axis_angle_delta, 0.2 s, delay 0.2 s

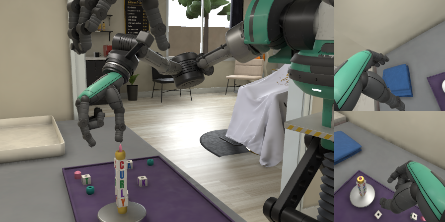R 505 -211 152, -1 38 -92, 100 1 -1, 24, tips 15 19 124, 15 74 125, 7 43 73, -10 40 62, -21 39 56. L 553 -13 336, 0 0 -100, -100 0 0, 96, tips 15 12 123, 21 -106 124, 4 -106 125, -13 -107 122, -28 -104 102. Camera 742 387 337, -52 -83 -20, -84 53 0

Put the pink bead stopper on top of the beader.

right position: 0.4 -5.4 -3.5; rotation: 0.01 0.01 1.00 16.8; gripper: 2.4; thumb: 0.0 0.0 0.0; index: 0.0 0.0 0.0; middle: 0.0 0.0 0.1; ring: 0.0 0.0 0.3; little: 0.1 0.0 0.2
left position: 0.0 0.0 0.0
